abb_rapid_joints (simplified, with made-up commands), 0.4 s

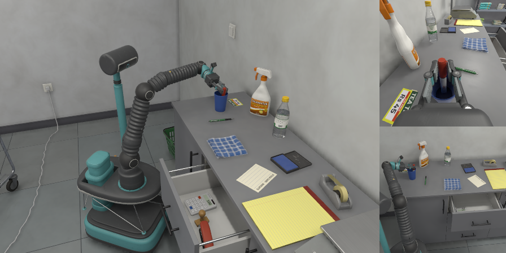R joints -56 14 74 -75 93 -92, 532 294 992, 77 -58 -27, -60 -80 0, 20. Torso joints 141. Camera 858 -1201 1675, -28 81 -52, 94 33 0
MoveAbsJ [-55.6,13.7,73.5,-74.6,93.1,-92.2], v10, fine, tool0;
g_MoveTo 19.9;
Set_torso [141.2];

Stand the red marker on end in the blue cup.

MoveAbsJ [-55.6,13.8,73.4,-74.5,93.2,-92.3], v10, fine, tool0;
g_MoveTo 35.0;
